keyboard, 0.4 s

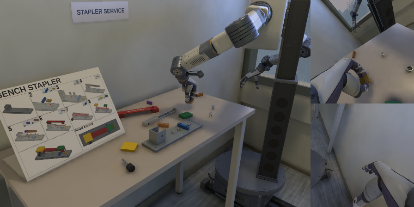R 710 630 1861, 0 100 0, -98 0 17, 96, tips 15 -12 123, 21 106 124, 4 106 125, -13 107 122, -28 104 102. L 177 488 1244, 0 100 0, -55 0 -83, 21, tips 15 -26 124, 23 -62 126, 7 -62 125, -10 -41 57, -22 -41 52. Base. Camera 1339, 0 38 93, 100 0 0

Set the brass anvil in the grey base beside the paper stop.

L> a9 r13 s69 q25 x15 ring 0 -2 -1
